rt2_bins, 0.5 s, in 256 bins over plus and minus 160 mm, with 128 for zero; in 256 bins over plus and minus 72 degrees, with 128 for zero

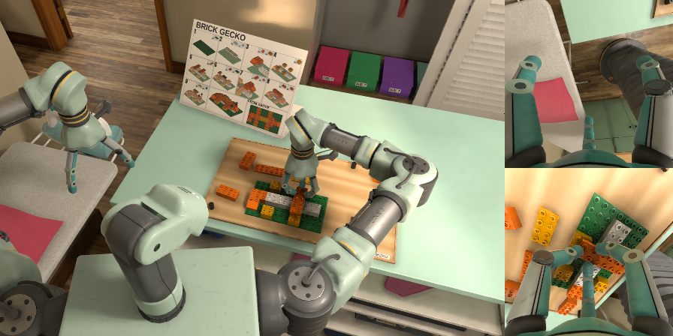R 475 -309 60, -6 -7 -100, -93 36 3, 25, tips 0 -19 145, 20 9 146, -19 9 146. L 451 218 235, 0 0 -100, 0 -100 0, 142, tips 0 82 147, 71 -41 147, -71 -41 147. Base. Camera -209 -106 970, 65 -6 -76, -7 -100 2

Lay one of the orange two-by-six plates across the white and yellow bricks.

0 125 127 125 129 127 128 238 128 128 128 128 128 128 128 128 128 128 128 128 128 128 128 0 128 128 128 128 128 128 128 128 128 128 128 128
